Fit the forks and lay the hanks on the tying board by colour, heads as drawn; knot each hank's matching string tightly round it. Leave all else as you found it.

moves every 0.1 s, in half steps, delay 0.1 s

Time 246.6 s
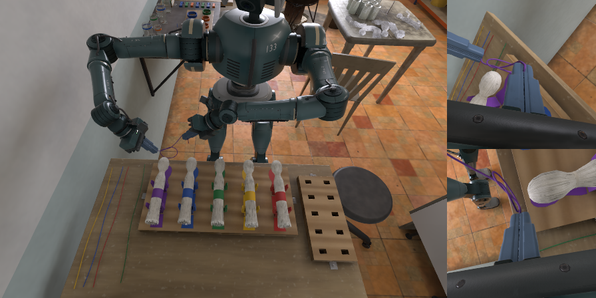C556 R442671364547588498490503401000e397615437 L468665377426567505565570530000e582611366

hold
hold
hold
hold
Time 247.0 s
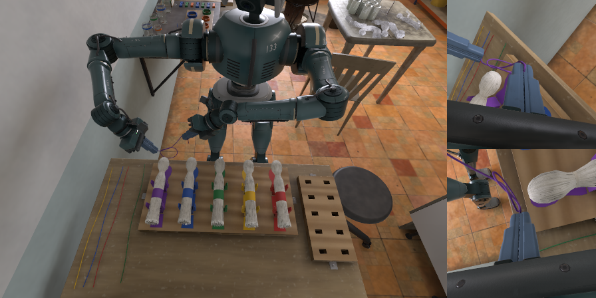C556 R442671364547588498490503401000e397615437 L468665377426567505565570530000e582611366

hold
hold
hold
hold
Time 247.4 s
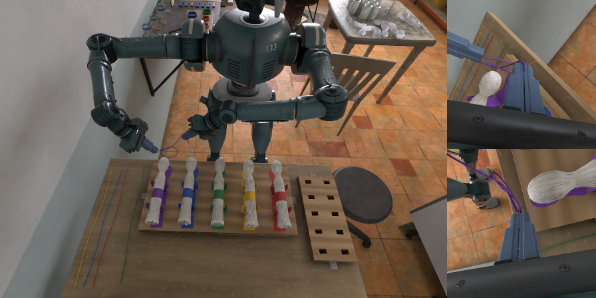C556 R442671364547588498490503401000e397615437 L468665377426567505565570530000e582611366

hold
hold
hold
hold
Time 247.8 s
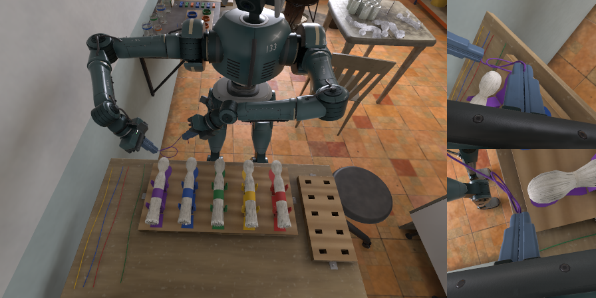C556 R442671364547588498490503401000e397615437 L468665377426567505565570530000e582611366

hold
hold
hold
hold
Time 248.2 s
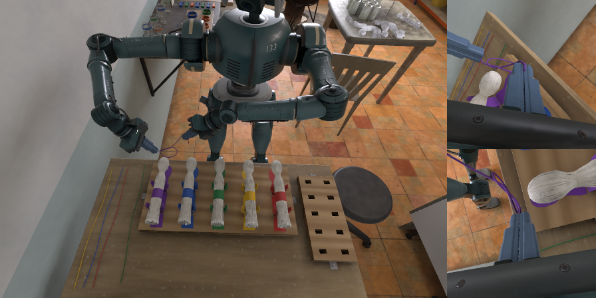C556 R442671364547588498490503401000e397615437 L468665377426567505565570530000e582611366

hold
hold
hold
hold
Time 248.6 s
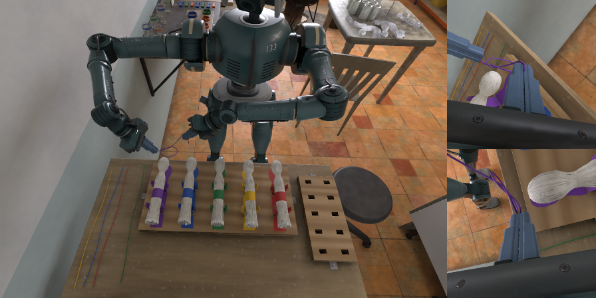C556 R442671364547588498490503401000e397615437 L468665377426567505565570530000e582611366

hold
hold
hold
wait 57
R491502483 L489500484
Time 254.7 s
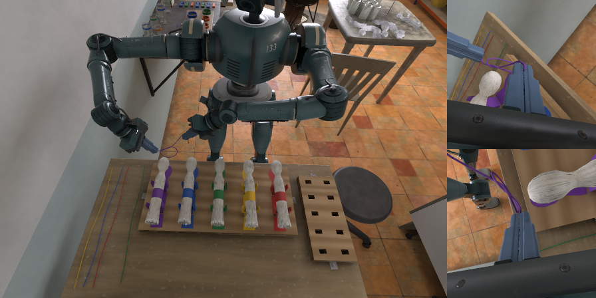C556 R442671364547588498490503401000e397615437 L468665377426567505565570530000e582611366

R479502464 L481500465
R482502451 L482502451
R490500447 L490502447
R497500445e516482447 L497500445
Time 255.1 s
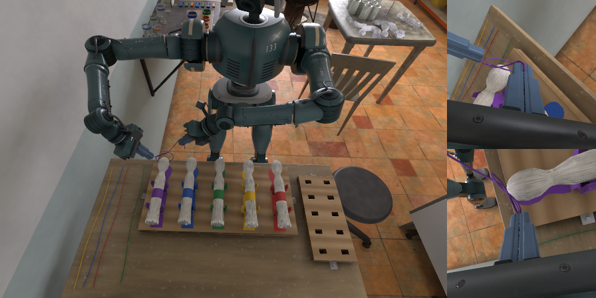C556 R439671356547588498490503401000e398614432 L465665370426567505565570530000e580614366

R498500446 L500500444
R498500450 L499500449
R498502460 L498500460
R498500476 L499500479
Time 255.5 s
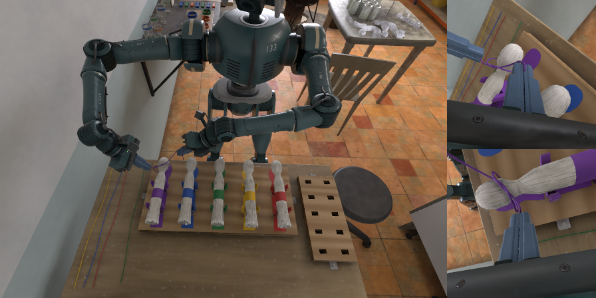C556 R439671345547588498490503401000e402611421 L464665358425566505565570530000e580620366

L500500493
hold
hold
hold
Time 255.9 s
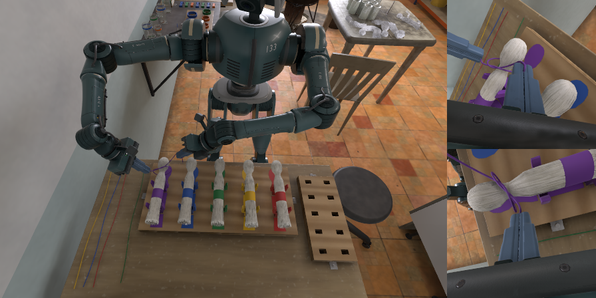C556 R439671343547588498490503401000e403611418 L464665357426567505565570530000e579621366

hold
hold
hold
hold
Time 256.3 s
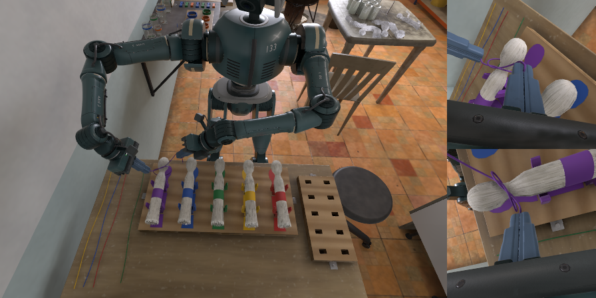C556 R439671343547588498490503401000e403611418 L464665357425566505565570530000e579621366

hold
hold
hold
hold
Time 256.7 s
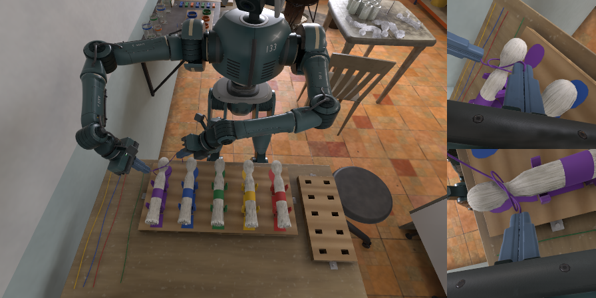C556 R439671343547588498490503401000e403611418 L464665357425566505565570530000e579621366

hold
hold
hold
hold
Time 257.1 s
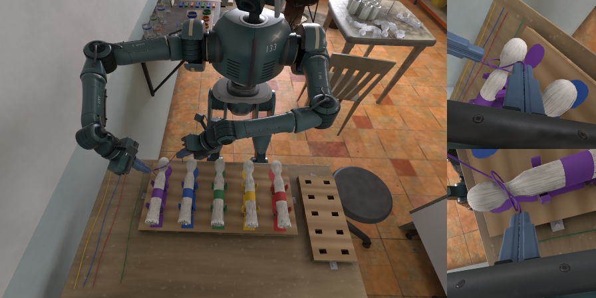C556 R439671343547588498490503401000e403611418 L464665357425566505565570530000e579621366

hold
hold
hold
hold
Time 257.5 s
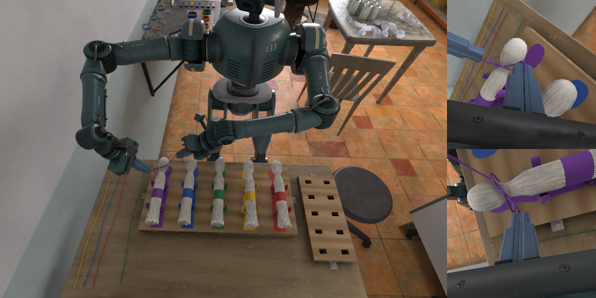C556 R439671343547588498490503401000e403611418 L464665357425566505565570530000e579621366

hold
hold
hold
hold
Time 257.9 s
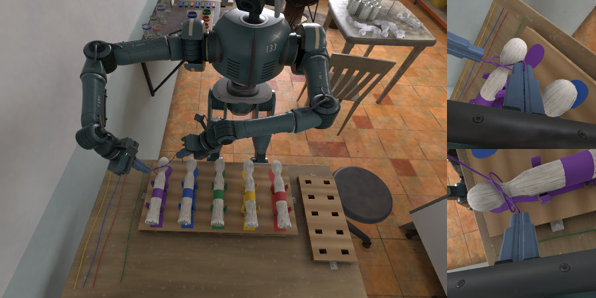C556 R439671343547588498490503401000e403611418 L464665357425566505565570530000e579621366

hold
hold
hold
hold
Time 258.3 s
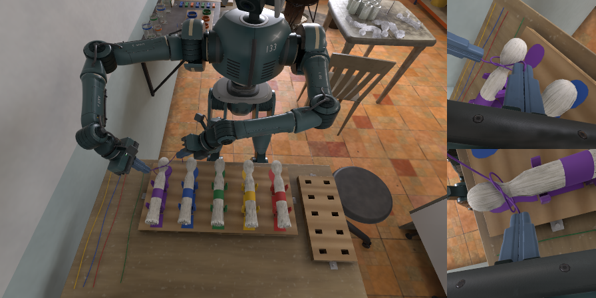C556 R439671343547588498490503401000e403611418 L464665357425566505565570530000e579621366

hold
hold
hold
hold
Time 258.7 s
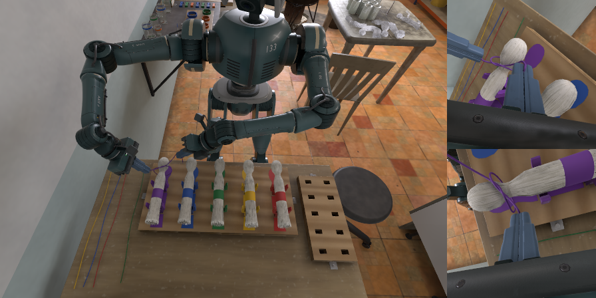C556 R439671343547588498490503401000e403611418 L464665357425566505565570530000e579621366

hold
hold
R478496509502500504500 L516502482499504492500
R458494516501500508500 L534502465498506486500
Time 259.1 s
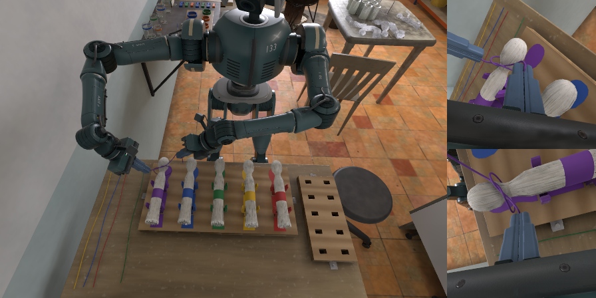C556 R438671343547588498490503401000e403611418 L465665357426567505565570529000e579621366

R443494519500500510500 L544504458499508482500
R438498518500500513500 L546512462500506477500
R439504511501500516500 L542520472498504473500
R444508505502500514500 L537528481496502469500
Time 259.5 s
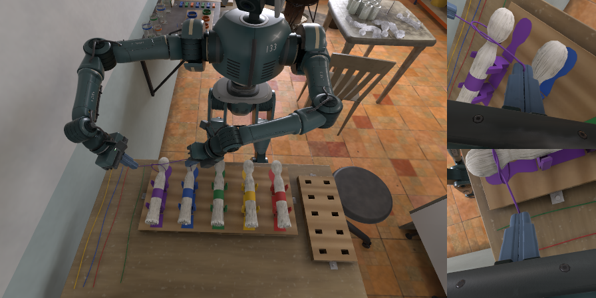C556 R426670347539592498489503401000e401611422 L474667348437577508576560525000e580620366

R463510502501498508500 L538530489497500475500
R482510501 L542530494498500483500
R493506500 L542528497498500489500
R497504500 L537524498498500489500
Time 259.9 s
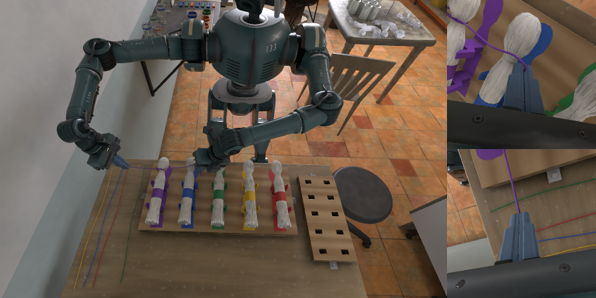C556 R419672348534594499490503401000e401612423 L482674346450587506585547524000e580617366

L521514499
hold
L502500501
hold
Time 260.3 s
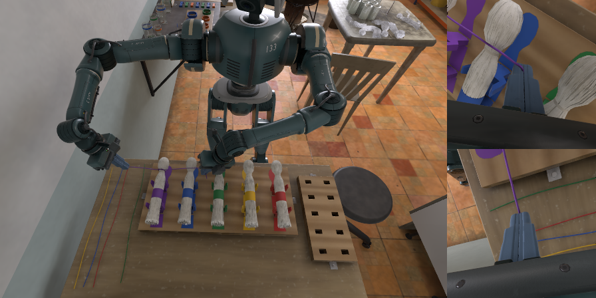C556 R419672348534594499490503401000e401612423 L486676346454589506587544523000e582617366

hold
hold
hold
hold
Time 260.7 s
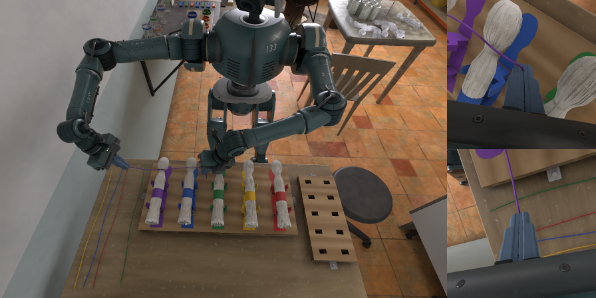C556 R419672348534594499490503401000e401612423 L486676346454589506587544523000e582617366

hold
hold
hold
hold
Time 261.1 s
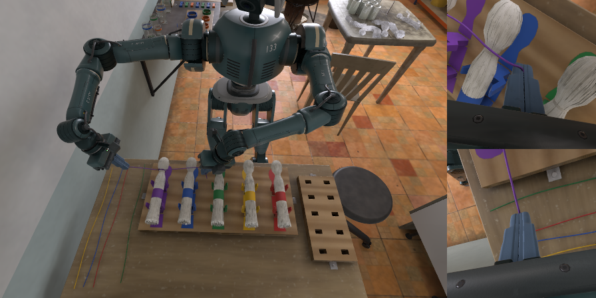C556 R419672348534594499490503401000e401612423 L486676346454588506587544523000e582617366

hold
R490508500 L508500499
R483514499500502500500 L516500499
R487512500
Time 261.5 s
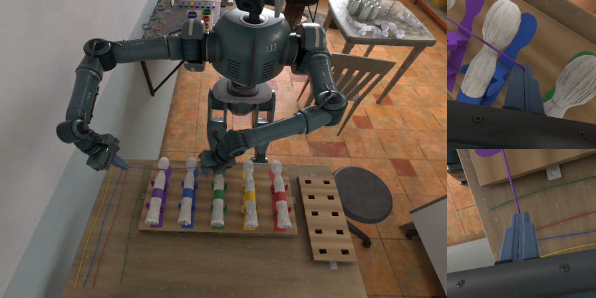C556 R418673348534594499490503401000e401612423 L487676346454588506587544523000e583617366

hold
L506502499
hold
hold
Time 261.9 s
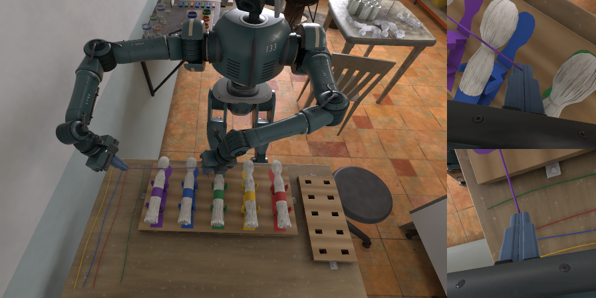C556 R417674348535594499489503401000e401612423 L488676346453588506587544523000e584617366

hold
hold
hold
hold
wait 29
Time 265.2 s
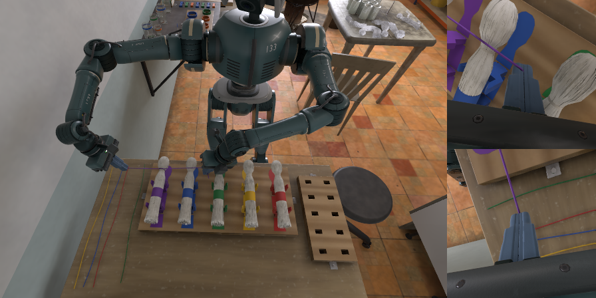C556 R417674348535594499489503401000e401612423 L488676346453588506587544523000e584617366

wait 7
R494500501499500502514
hold
hold
hold
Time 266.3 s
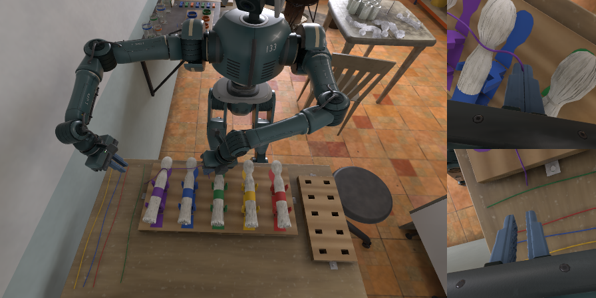C556 R417674348534594498489502401014e401613423 L488676346454588506587544523000e585617366

R500488500 L494486495498498506500
R501466498 L481466485498498516500
R499462504502508501500e498486509 L468452476499496524500
R494478511502520501500 L459454468498492529500
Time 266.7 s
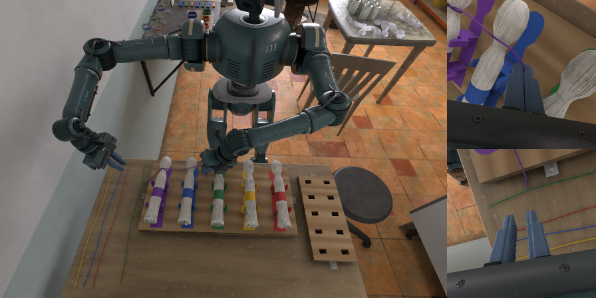C556 R417670348534594498489502401014e401612423 L486672344447585504583550524000e585617366

R491496516502530501500 L448466463503486530500
R488504519502534501500 L439484461507482528500
R488506519502536501500 L434494457509480527500
R487510517500538503500 L434498455511480526500
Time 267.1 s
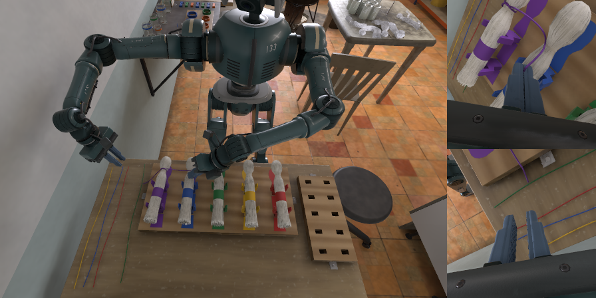C556 R415669351532594492467503406014e399612429 L474666336431572500568565534000e582621366

R487512517500538503500 L440500457510482523500
R488514516502536501500 L450502467507484520500
R491516516502536501500 L467502477505488514500
R492518514502538504500 L486500489
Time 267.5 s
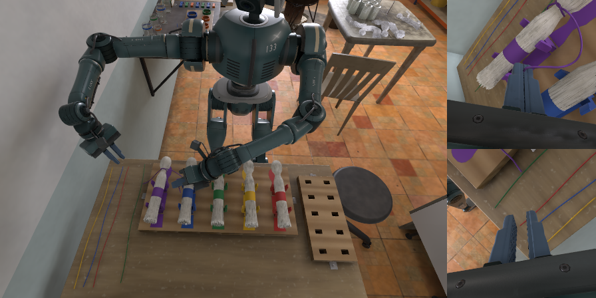C556 R412672355527595484442503418014e397615437 L463665328420560496552572546000e572629368

R490518513502538504500
R490518513502536501500
R489520514502536501500
R489520514502536501500
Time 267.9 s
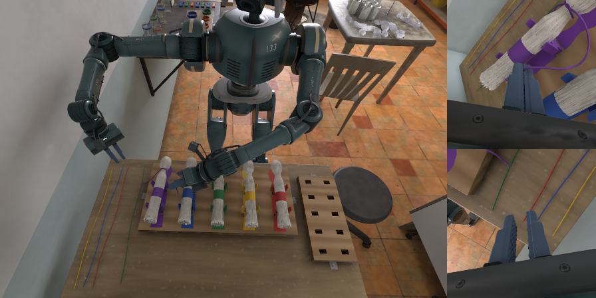C556 R410676358521596479422503437014e397617443 L462665327420559495550572547000e570629369

R490518513500536503500
R491518516500538503500
R489518517502538501500
R488518516503536502500
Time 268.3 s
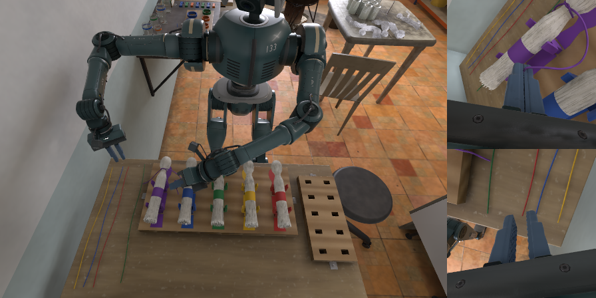C556 R408680361513596475408502461014e397620449 L462665327420559495550572547000e570629369

R488516516503536502500
R488514519502536501500
R487512520500538503500
R487512520500538503500e504512521
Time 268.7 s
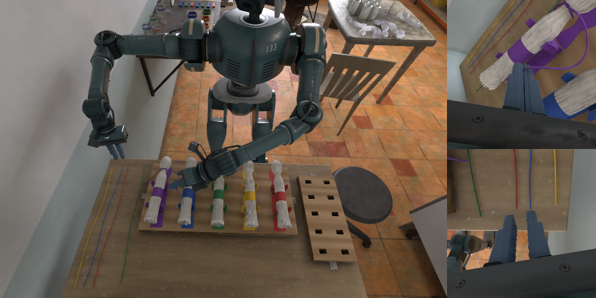C556 R405683365504596474401501488014e397621453 L462665327420559495550572547000e570629369

R491508516502528501500e502512514
R495504506502514501500
hold
R500500500
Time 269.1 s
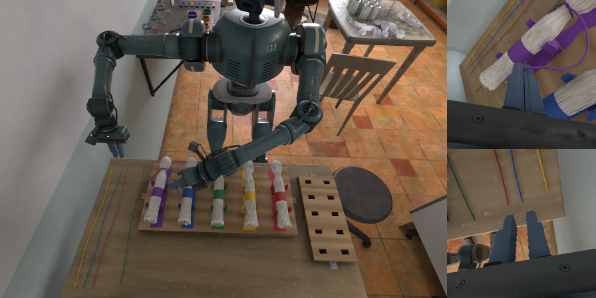C556 R403684367499597474400500505014e397623456 L462665327420559495550572547000e570629369

hold
R499508494506498499500 L500500500500500500540
R498524483516496499500 L500500500500500500540
R498536473526496499500 L508488496500500500540
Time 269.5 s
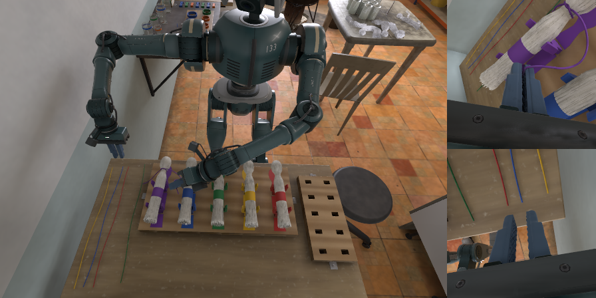C556 R403686366499597477400500504014e397622454 L462665327420559495550572547007e570629369

R496540469531496499500 L523464493500500500539
R498538473528496499500 L550448488e553466487
R499532482519496502500 L575448484e575468487
R500530490509498502500 L593456480e586478490
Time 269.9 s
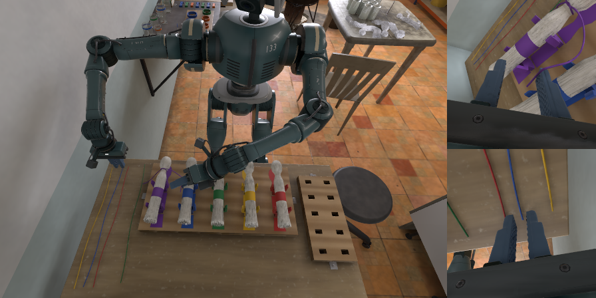C556 R403694360500600498400500501014e398616435 L469658325420559494550572547043e576625367

R501530496503500500500 L599466480502500501500e586490496
R500524500 L590474481e577494501
L571484486
L543490490
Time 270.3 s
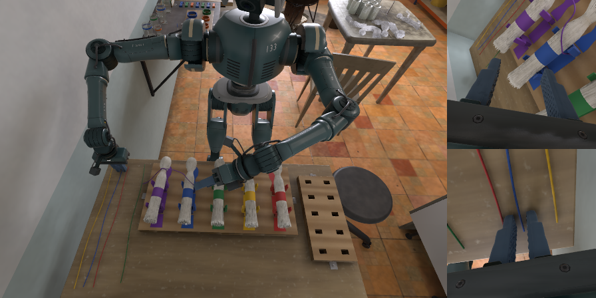C556 R403699359500600500400500500014e399616429 L489651321419559494550573547050e594622366

L516498495
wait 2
L498500499
hold
R499506502500500500486
hold
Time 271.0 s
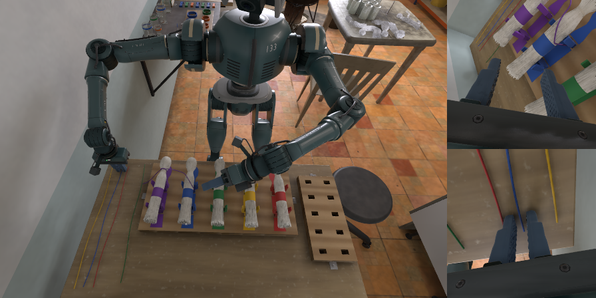C556 R403699359500600500400500500014e399616429 L493650320419559495550573547050e598622366

hold
hold
R500494497 L498502499506498502500
R498476489 L497506500518492509500
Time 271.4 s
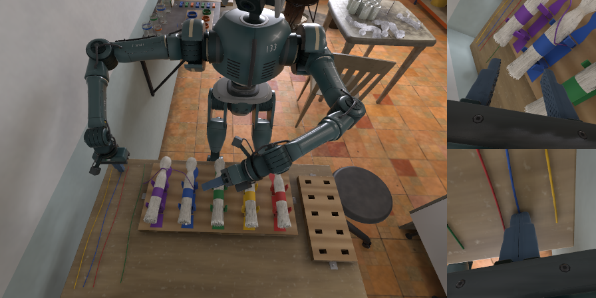C556 R403699359500600500400500500000e399616429 L493650320419559495550573547050e598622366

R501450483498500499500 L494510501527488513500
R502430484495500496500 L496508502530486513500
R503416487492502494500 L495508504530486513500
R500408490492502491500 L493506502529486512500
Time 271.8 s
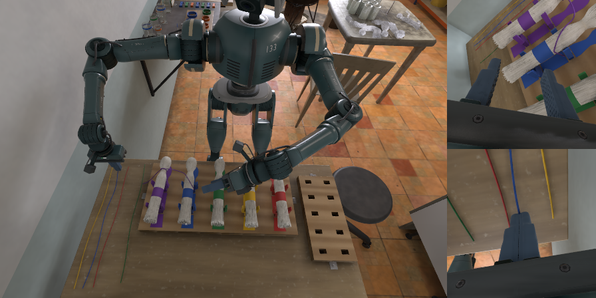C556 R403687356502600498400502500000e398615431 L492651320415552499539565565050e598627367

R500402493492502491500 L494508501529486512500
R499396494490500493500 L494508501530488513500
R499394494490500493500 L496508502529488515500
R499394492490502493500 L494506501529486515500
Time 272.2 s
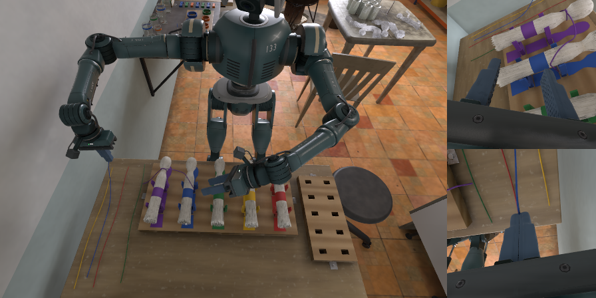C556 R403669355507599491400507501000e398614435 L491653320411545501528553580050e598631367

R499392492492502494500 L494508501530486513500
R500390490492502494500 L496508499530486513500
R503390487492500491500 L496508499530486513500
R506392482492500491500e510464477 L497508500530486513500
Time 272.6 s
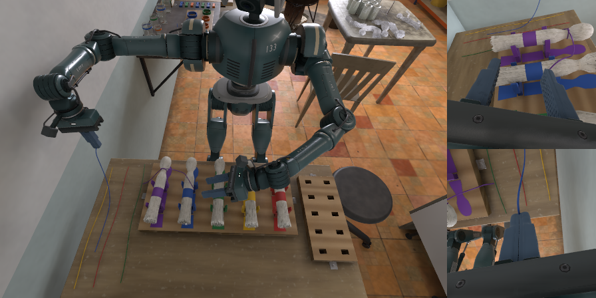C556 R403645354512598484401512501000e398610435 L489654320407536501515536592050e598636368

R510394477490502493500e512458474 L496506499530486513500
R513398473492502494500e517456468 L496506499529488512500
R519402469492502494500 L496508499527488513500
R525406464492502494500 L496510499527486513500
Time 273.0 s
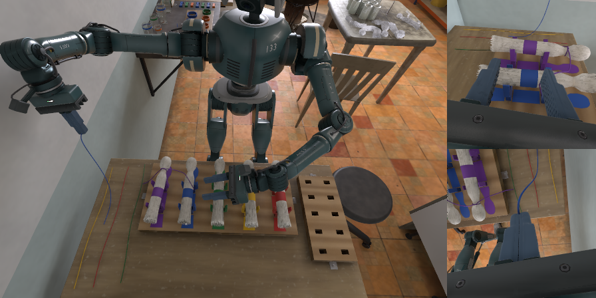C556 R405622349518596478402518501000e401602429 L489655320404527499503516599050e599640370

R532408461490500487500 L498506499523488510500
R539410462488498476500
R544414466487498470500
R551414473487498467500
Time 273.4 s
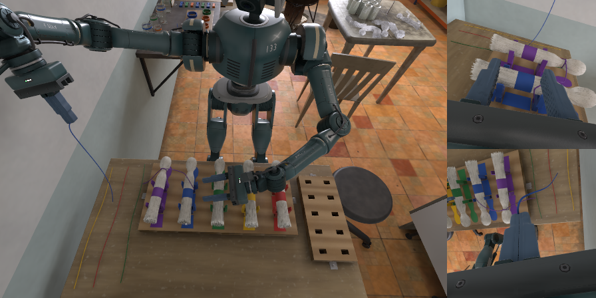C556 R411602341528592471404529499000e407593419 L488657320402521495495500600050e600644371

R559414479487498467500
R564416486487496467500
R568422489487496467500
R574430489487498467500e507488498
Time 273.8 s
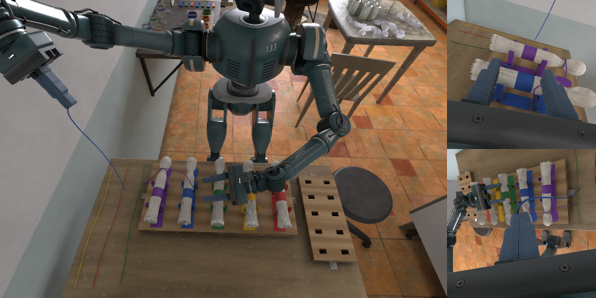C556 R423584337549579464414551494000e412587413 L488657320402521495495500600050e600644371

R577440485493496467500
R579450479500492467500
R581466473506488469500
R581480469509486472500
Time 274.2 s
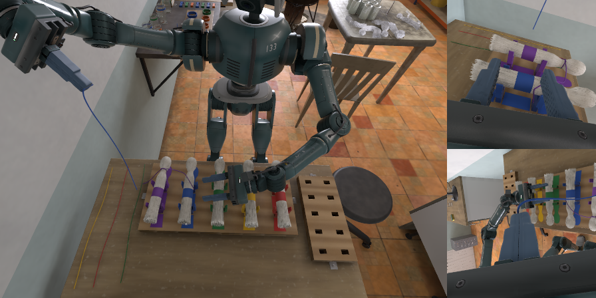C556 R440570334568563463429569488000e416584410 L488657320402521495495500600050e600644371

R583488470510486470500
R586494473510486470500
R589500482510486470500
R590502494512486471500
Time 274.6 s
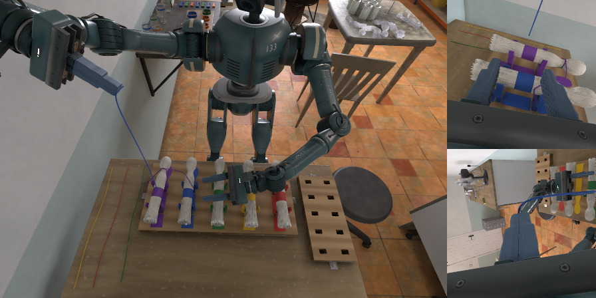C556 R458567328584549475447584487000e422585400 L488657320402521495495500600050e600644371

R590504501513486470500
R587504501513486470500e500530487
R577504498510486470500
R570504498510486470500
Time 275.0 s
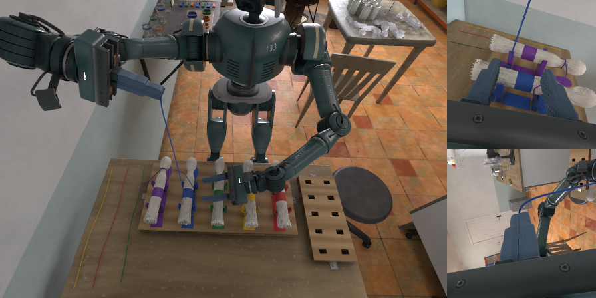C556 R477568327594531488468594491000e423592396 L488657320402521495495500600050e600644371

R560502498512486471500
R547500498512486471500
R537500498511488473500
R527502498507492480500
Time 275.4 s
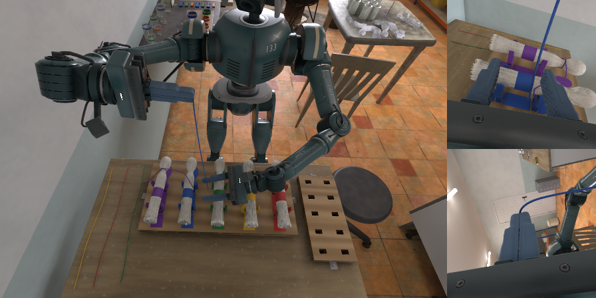C556 R490568326599510500490599496000e425598391 L488657320402521495495500600050e600644371

R518504499504494488500
hold
hold
hold
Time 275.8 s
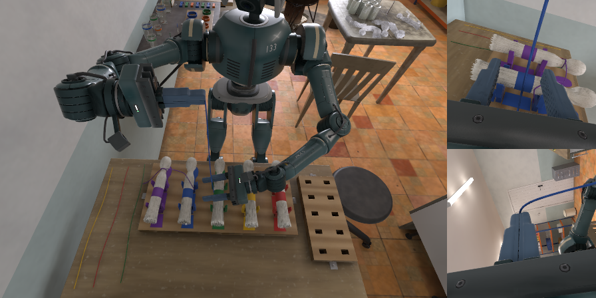C556 R494569326600500505500600500000e426602389 L488657320402521495495500600050e600644371

R499500502500500500500
hold
R500500500
hold
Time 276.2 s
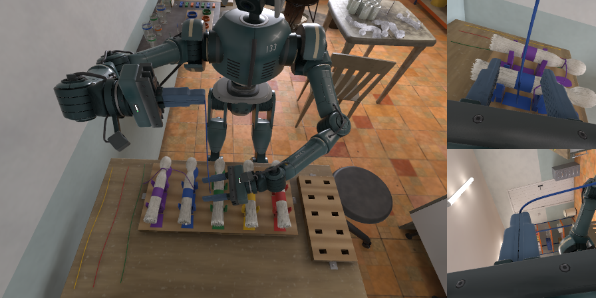C556 R494568326600500505500600500000e426602389 L488657320402521495495500600050e600644371

hold
hold
hold
hold
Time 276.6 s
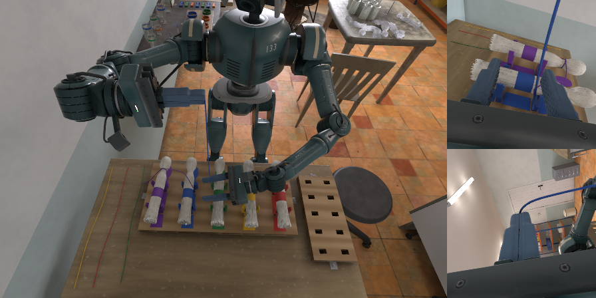C556 R494568326600500505500600500000e426602389 L488657320402521495495500600050e600644371

hold
hold
hold
hold
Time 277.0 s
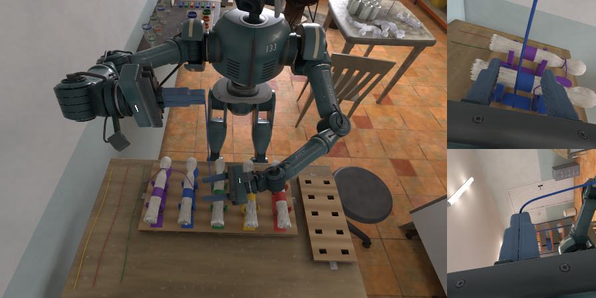C556 R494568326600500505500600500000e426602389 L488657320402521495495500600050e600644371

hold
hold
hold
hold
